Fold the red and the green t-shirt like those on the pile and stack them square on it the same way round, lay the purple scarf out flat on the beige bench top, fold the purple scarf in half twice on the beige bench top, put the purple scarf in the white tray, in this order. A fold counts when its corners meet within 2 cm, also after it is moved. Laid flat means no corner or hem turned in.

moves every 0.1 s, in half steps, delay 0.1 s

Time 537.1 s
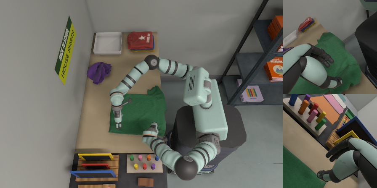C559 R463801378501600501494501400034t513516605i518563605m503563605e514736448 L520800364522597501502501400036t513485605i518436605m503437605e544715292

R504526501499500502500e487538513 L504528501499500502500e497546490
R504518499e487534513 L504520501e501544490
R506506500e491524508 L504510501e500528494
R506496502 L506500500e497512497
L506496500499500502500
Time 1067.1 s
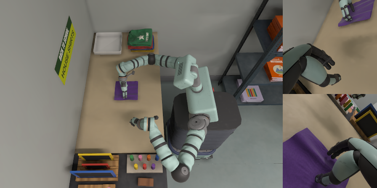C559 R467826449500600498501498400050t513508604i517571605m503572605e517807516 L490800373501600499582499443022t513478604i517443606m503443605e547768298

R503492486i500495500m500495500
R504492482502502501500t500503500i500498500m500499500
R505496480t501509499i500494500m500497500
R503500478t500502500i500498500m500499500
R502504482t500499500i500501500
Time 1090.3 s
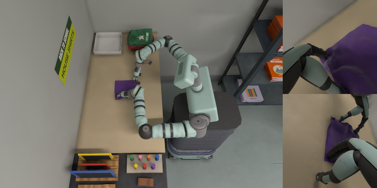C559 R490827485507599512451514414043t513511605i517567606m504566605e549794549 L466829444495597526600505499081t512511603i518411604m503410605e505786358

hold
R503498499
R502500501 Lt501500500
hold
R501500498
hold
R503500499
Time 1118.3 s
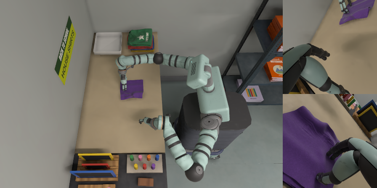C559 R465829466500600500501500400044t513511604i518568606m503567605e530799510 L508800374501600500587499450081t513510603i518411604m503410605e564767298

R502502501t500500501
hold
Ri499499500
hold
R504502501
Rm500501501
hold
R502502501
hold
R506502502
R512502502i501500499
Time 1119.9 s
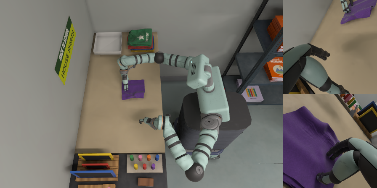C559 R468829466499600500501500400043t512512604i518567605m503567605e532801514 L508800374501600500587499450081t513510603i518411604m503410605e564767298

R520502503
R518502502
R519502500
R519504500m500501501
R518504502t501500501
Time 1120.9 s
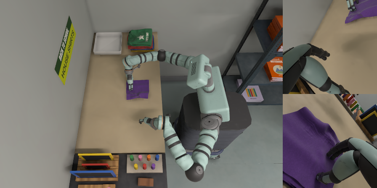C559 R477829466499600500501500400044t512511605i517567606m504568605e537803521 L508800374501600500587499450081t513510603i518411604m503410605e564767298

R521502501
R520502503i501501499
R518504502
R518504502
R518502502i500500501
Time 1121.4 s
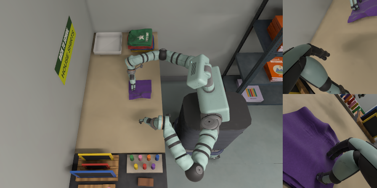C559 R482829466499600500501500400044t513511605i518568605m504568605e540804525 L508800374501600500587499450081t513510603i518411604m503410605e564767298

R518502502t501499500
R519504500m500501500
R516504501i500499500
R510504501
hold
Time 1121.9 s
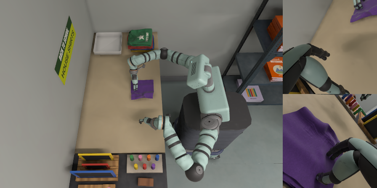C559 R486829466499600500501500400044t513511604i518568606m503568605e542804527 L508800374501600500587499450081t513510603i518411604m503410605e564767298

hold
hold
Rt502501501
hold
hold
Rt502501500
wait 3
Rt502501499i500500499
hold
Rm500501501
hold
Ri500500501
hold
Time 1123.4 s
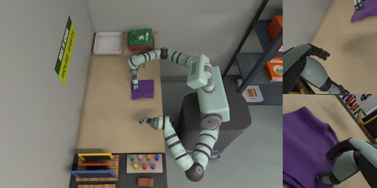C559 R486829466499600500501500400043t514511604i518568605m503567605e542804527 L508800374501600500587499450081t513510603i518411604m503410605e564767298

Rt500500501m501502501
hold
hold
hold
hold
hold
hold
Rt500499500m500501501
hold
Rt499499500
hold
hold
hold
hold
hold
hold
hold
hold
Rm500502500
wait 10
Rt499499499i500500499
hold
hold
Rt499499500
hold
Ri500500501
Rm500501502
Rt499499501
hold
hold
hold
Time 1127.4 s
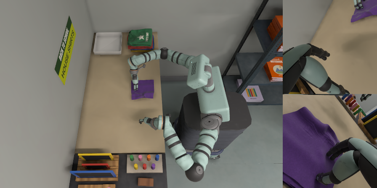C559 R486829466500600500501500400044t512511605i518567606m503568605e542804527 L508800374501600500587499450081t513510603i518411604m503410605e564767298

hold
Rt500501500m500502500
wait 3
R504504501
R510504501
R516504501t501500500
R518502502
R519502500
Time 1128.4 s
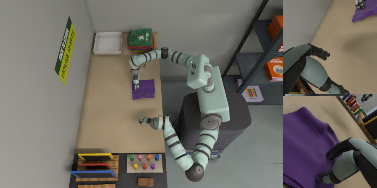C559 R488829466499600500501500400044t511511605i518567606m503568605e543804529 L508800374501600500587499450081t513510603i518411604m503410605e564767298

R519504500t502500500
R520504503
R520502503t503500500
R519502500
R519504500
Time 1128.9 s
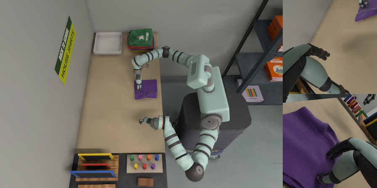C559 R493829466499600500501500400044t513511605i518568606m503568605e546805532 L508800374501600500587499450081t513510603i518411604m503410605e564767298

R518504502i500500499
R518502502
R519504500
R519504500m501500501
R520502503i500500501
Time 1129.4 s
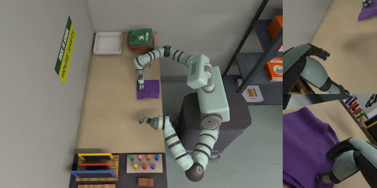C559 R497829466499600500501500400044t513511604i518567605m503568605e548805534 L508800374501600500587499450081t513510603i518411604m503410605e564767298

R520502503
R519504500
R519504500t500499500
R519502500
R519502500
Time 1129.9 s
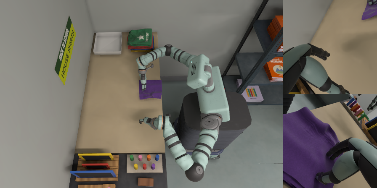C559 R502829466499600500501500400044t513511604i518567606m504567605e551805536 L508800374501600500587499450081t513510603i518411604m503410605e564767298

R521502501m500501500
R520502503t500501500
R518502502m500502500
R519502500
R519502500
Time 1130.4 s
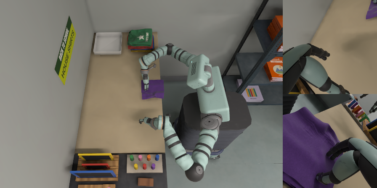C559 R506829467499600500501500400044t513511604i518567606m504568605e554804539 L508800374501600500587499450081t513510603i518411604m503410605e564767298

R519502500
R516502501i500500499
R510502501
hold
hold
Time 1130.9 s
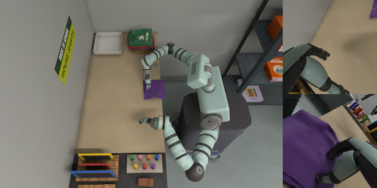C559 R509829467500600500501500400044t512511604i518568605m503568605e556804540 L508800374501600500587499450081t513510603i518411604m503410605e564767298

Ri500500501m500500501
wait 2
R502484501
R504470501501502498500t501500500
R504462499498510499500
R503458499496516501500t499500500m500499499
R499458497494522500500t499500500
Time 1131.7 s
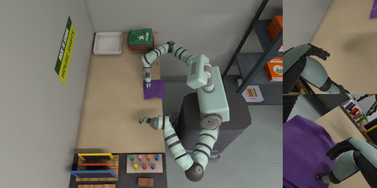C559 R510821466500600498494498400044t513511604i518567606m503568606e556799542 L508800374501600500587499450081t513510603i518411604m503410605e564767298

R497462497494528500500
R492468497493530502500
R491474497493528502500
R495482496493522502500
R497488497496516501500
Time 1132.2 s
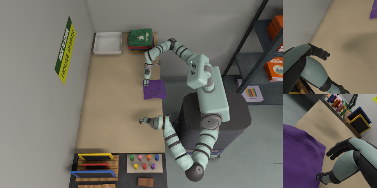C559 R508814465498600493471493405043t512511604i518567606m504567605e558795544 L508800374501600500587499450081t513510603i518411604m503410605e564767298

hold
hold
hold
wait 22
B498500500
B491500500
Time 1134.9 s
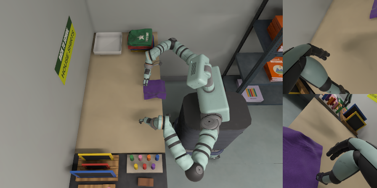C559 R507814465498600492466492406043t512511604i518567606m503567605e558795544 L508800374501600500587499450081t513510603i518411604m503410605e564767298

B479500500
B467500500
B456500501
B447500501
B441500501
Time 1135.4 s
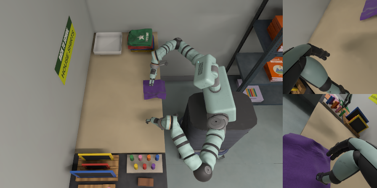C559 R524813465498600492467492406043t512511604i518567606m504567605e579795544 L525800374501600500587499450081t513510603i518411604m503410605e585766298

B439500500
B438500500
B440500501
B444500501
B450500501
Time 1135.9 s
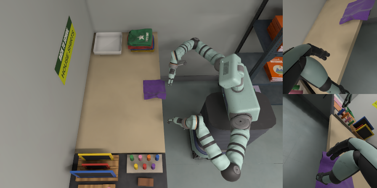C559 R554813465498600492467491406043t512511604i518567606m504567605e605795544 L555800374501600500587499451081t513510603i518411604m503410605e611767298

B459500500
B470500500
B483500500
hold
hold
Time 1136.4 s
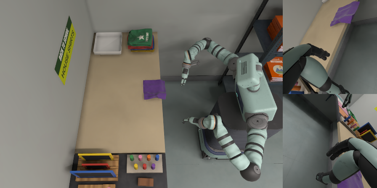C559 R575813465497600492467491406043t512511604i518567606m504567605e625795544 L576800374501600500587499451081t513510603i518411604m503410605e631767298

hold
hold
hold
hold
hold
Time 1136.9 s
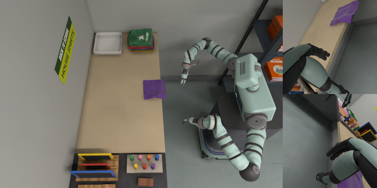C559 R574813465498600492467492406043t512511604i518567606m503567605e625795544 L575800374501600500587499451081t513510603i518411604m503410605e632767298

hold
hold
hold
hold
hold
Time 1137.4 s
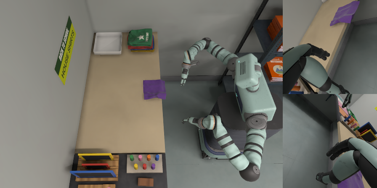C559 R574814465498600492467492406043t512511604i518567606m504567605e625795544 L575800374501600500587499451081t513510603i518411604m503410605e632767298

R498500499497506503500t500499500i500501500m500501500
R494502500494514504500
R489502501492520506500
R487504500489524509500m500501500
R487504500489524509500
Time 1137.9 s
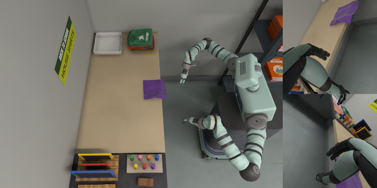C559 R572814465494599488458487410045t512511604i518568606m503568605e627796545 L575800374501600500587499451081t513510603i518411604m503410605e632767298

R487504500489526509500
R488506498489526509500
R487508500490526509500
R489508501490526509500
R490508499489524509500
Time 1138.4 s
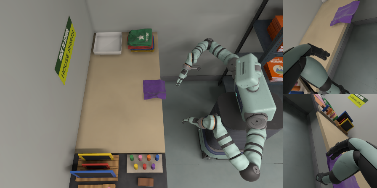C559 R568817464482597481440474425045t512511604i518568606m503569605e632800547 L575800374501600500587499451081t513510603i518411604m503410605e632767298

R488508498489524509500
R488508498490526509500
R490508499492526512500
R492508497493524515500
R492508497492522516500
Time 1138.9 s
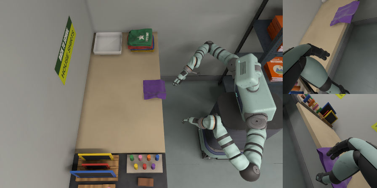C559 R564820464469592477427461444045t512511604i518568606m503569605e634808546 L575800374501600500587499451081t513510603i518411604m503410605e632767298

R492510499494522517500
R492510497494524517500
R492510497494524517500
R492510497494524517500
R492512497494524517500
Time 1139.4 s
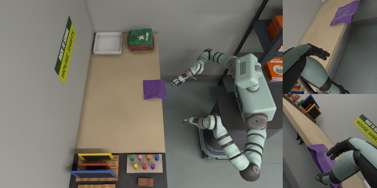C559 R560823463450584480424447464045t512511604i518568606m503569605e637824540 L575800374501600500587499451081t513510603i518411604m503410605e631767298

R492514497494522517500
R491512497494522517500
R489514496494524517500
R487516495494524517500
R485516495494524517500
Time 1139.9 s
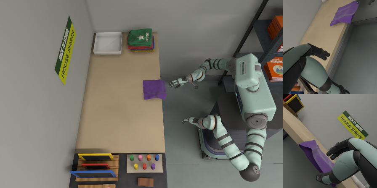C559 R556827463433573489428432487045t512511604i518568606m503569605e642844524 L575800374501600500587499451081t513510603i518411604m503410605e631767298

R485516495497522516500
R487514495499518515500
R489508496501512511500
R494504498501506504500
R500498500499502502500
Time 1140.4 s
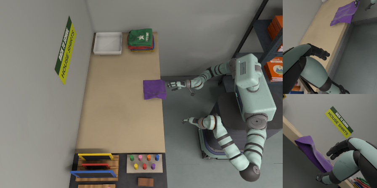C559 R552831462424565499435424499045t512511604i518568606m503569605e645851514 L575800374501600500587499451081t513510603i518411604m503410605e631767298

hold
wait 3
R501498503
hold
hold
hold
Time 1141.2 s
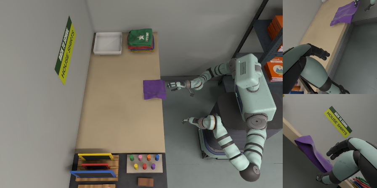C559 R552831462423564500436423500045t512511604i518568606m503569605e645851514 L575800374501600500587499451081t513510603i518411604m503410605e631767298

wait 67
R495500502501500504500t500497500i500503500m500502500
R486502504501500509500t500492500i500507500m500507500
R480506502500500513500
R476506502499500516500
R474504502499500515500
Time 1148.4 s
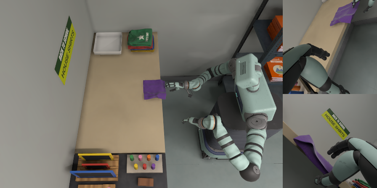C559 R548833462419558500442419500058t512504604i518574606m503574605e645851514 L575800374501600500587499451081t513510603i518411604m503410605e631767298

R472502501501500511500e484494499
R472500501
R472498501
R472496501
R473494499
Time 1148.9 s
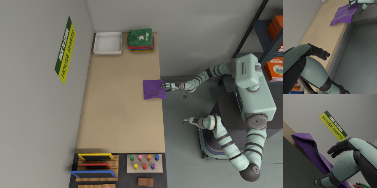C559 R539833462415553500447415500060t512503604i518575606m503575605e641850513 L575800374501600500587499451081t513510603i518411604m503410605e632767298

R479494499
R487494502
hold
hold
hold
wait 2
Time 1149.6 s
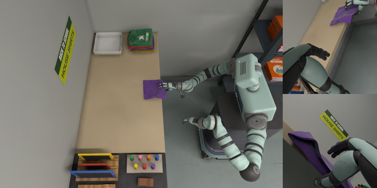C559 R535833462415553500447415500060t512503604i518575606m503575605e637849512 L575800374501600500587499451081t513510603i518411604m503410605e632767298

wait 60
R496496501
R490496499
R492494499498498499500
R496492501
R499486502
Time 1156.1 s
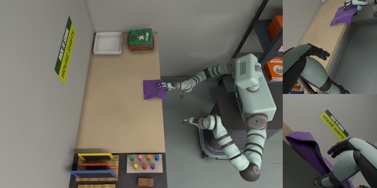C559 R533832462415553499447415500060t512503604i518575606m503575605e636848512 L575800374501600500587499451081t513510603i518411604m503410605e632767298

R502482501
R502482501
R502484501
hold
hold
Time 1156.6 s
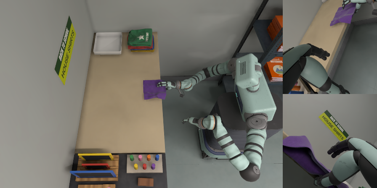C559 R533829462415553499447415500060t512503604i518575606m503575605e634848512 L575800374501600500587499451081t513510603i518411604m503410605e632767298

hold
hold
hold
hold
R502496501
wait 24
Rt500501500i500501500m500499500
R504496501t500506500i500497500m500495500
R506496500
R506498500m500495500
R506498500t500505500i500496500m500495500
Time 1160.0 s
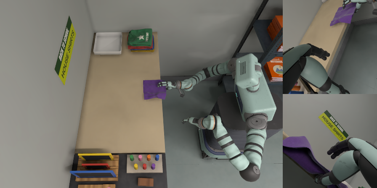C559 R534829462415553499447415500052t512507604i518573606m503571605e635848512 L575800374501600500587499451081t513510603i518411604m503410605e632767298

R506498502499500502500t500505500m500495500
R506496502i500496500m500495500e498498506
R506496500t500504500i500496500m500495500
R506496500t500504500i500496500m500495500
R508496501t500504500i500495500m500495500
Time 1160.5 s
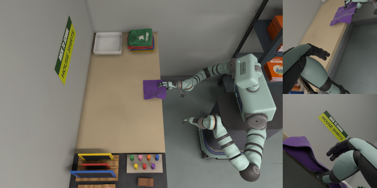C559 R535829462415553499447415500040t512513604i518568606m504564605e635848513 L575800374501600500587499451081t513510603i518411604m503410605e631767298

Rt500504500i500495500m500495500
R506498502t500504500i500494500m500495500
R506498502t500504500i500494500m500495500
R506498500t500504500i500494500m500495500
R506498500t500504500i500494500m500495500
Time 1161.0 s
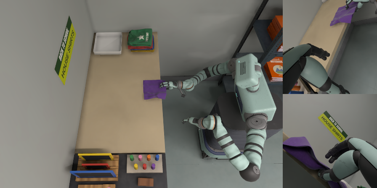C559 R536829462415553499447415500027t513518604i518560606m504557605e636848513 L575800374501600500587499451081t513510603i518411604m503410605e632767298

R506498500t500504500i500493500m500495500
R506496502t500505500i500493500m500495500
R506496502t500505500i500493500m500495500
R508498501t500505500i500493500m500495500
Rt500505500i500493499m500495500
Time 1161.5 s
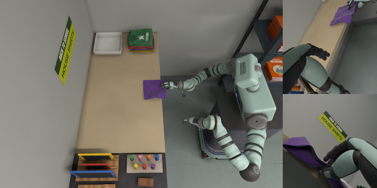C559 R537829462415553499447415500013t513525605i518550606m504550605e637849513 L575800374501600500587499451081t513510603i518411604m503410605e631767298

R506496500t500505500i500493499m500495500
R506496502t500505500i500493499m500495500
R506498502t500505500m500495500
Rt500506500i500495499m500495500
Rt500507499m500494499
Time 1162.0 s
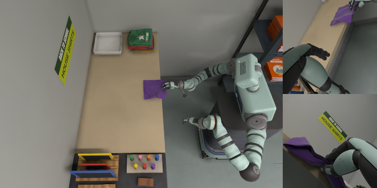C559 R538829462415553499447415500001t513529605i518543606m504543606e638849513 L575800374501600500587499451081t513510603i518411604m503410605e631767298

Ri500497499m500496499
Rt501513496i499492497m500495497
Rt502521493i498487495m501493496
Rt502526489i497484492m501491494
hold
hold
Rm501490495
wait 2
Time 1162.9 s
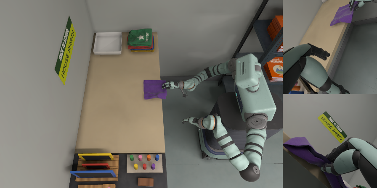C559 R539829462415553499447415500000t513530606i519542606m503543606e638849513 L575800374501600500587499451081t513510603i518411604m503410605e631767298

hold
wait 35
R502496501
R502486501501500498500
R500472500501500496500
R498460499500500494500
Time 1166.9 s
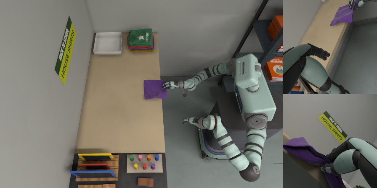C559 R539828462416554499446416500000t513530606i519542605m505543607e638849513 L575800374501600500587499451081t513510603i518411604m503410605e631767298

R498454499501500492500
R496450501501500492500e462476500
R491452501499500489500e458474498
R487454502501500485500e455474491
R480456502501500485500e451472488
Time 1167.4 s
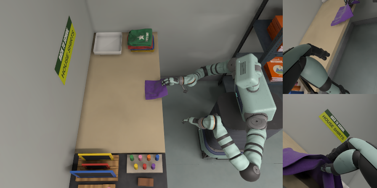C559 R537816462421561499439421499000t513530606i519542605m505543607e629844513 L575800374501600500587499451081t513510603i518411604m503410605e632767298

R477458500499500485500e450470485
R474456502499502485500e450466481
R473456499501500485500
R473456499501500485500
R475458500501500484500
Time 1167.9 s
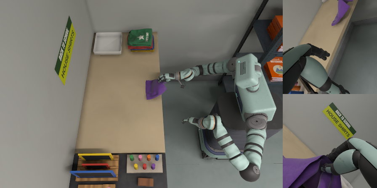C559 R529805462431572500428431499000t513530606i519542605m505543607e616835509 L575800374501600500587499451081t513510603i518411604m503410605e632767298

R476456502499500485500
R476456502499500485500
R476456502501500485500
R477456505501500485500
R477458505499500485500
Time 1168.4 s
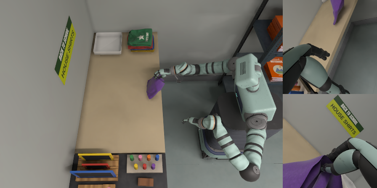C559 R522795462443582500418443499000t513530606i519542605m505543607e604824502 L575800373501600500587499451081t513510603i518411604m503410605e632767298

R477458505499500485500
R479456506501500485500
R480454508501500485500
R480454508501500485500
R482456509501500485500
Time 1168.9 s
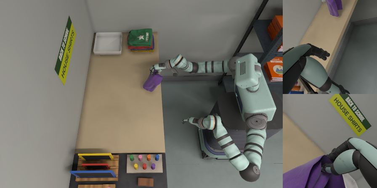C559 R516784464456590500410456499000t513530606i519542605m505543607e596811496 L575800373501600500587499451081t513510603i518411604m503410605e632767298

R483458511501500485500
R488464511499502489500
R495474509498502493500
R501486504499500496500
hold
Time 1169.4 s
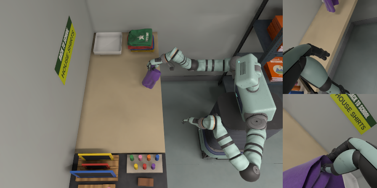C559 R512776466466594500406466500000t513530606i519542605m505543606e591797492 L575800373501600500587499451081t513510603i518411604m503410605e632767298

R502496501
hold
hold
hold
hold
